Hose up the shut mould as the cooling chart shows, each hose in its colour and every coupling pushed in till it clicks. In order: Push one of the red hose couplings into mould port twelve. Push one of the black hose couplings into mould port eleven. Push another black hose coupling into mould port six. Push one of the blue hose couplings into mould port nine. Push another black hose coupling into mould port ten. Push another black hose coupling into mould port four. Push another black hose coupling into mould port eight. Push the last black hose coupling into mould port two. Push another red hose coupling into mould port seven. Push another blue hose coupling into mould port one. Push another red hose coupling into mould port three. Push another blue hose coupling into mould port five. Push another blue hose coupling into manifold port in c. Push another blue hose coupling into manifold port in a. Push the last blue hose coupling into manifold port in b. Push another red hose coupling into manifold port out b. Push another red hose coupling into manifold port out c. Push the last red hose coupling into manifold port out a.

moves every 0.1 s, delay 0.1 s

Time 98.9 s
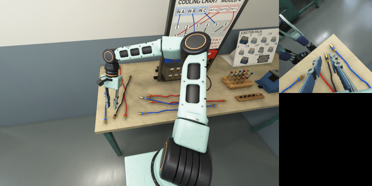C550 R462643343488591461404500529030e551556344 E491550

hold
hold
hold
R500514498500499500500
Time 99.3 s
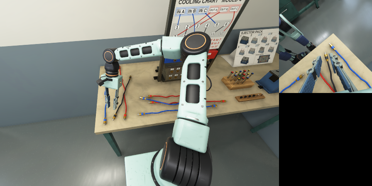C550 R462643343488591461404500529030e551556344 E491550

R500528496500498500500
R500531495499498501500
R501526495
R500515497500499500500
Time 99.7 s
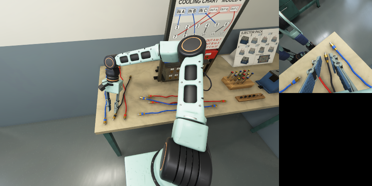C550 R462652342489591460404500527030e550561346 E491550

R499505499
hold
hold
hold
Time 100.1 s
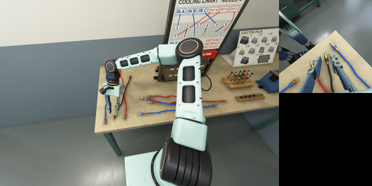C550 R462656341489591460403500526030e549563347 E491550

hold
R500500501
hold
R501500501
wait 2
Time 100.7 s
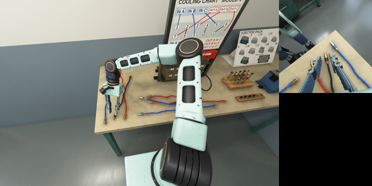C550 R462656341489591460403500526030e549563346 E491550

hold
R501514501
R502527503501500500500e499516505
R502527502
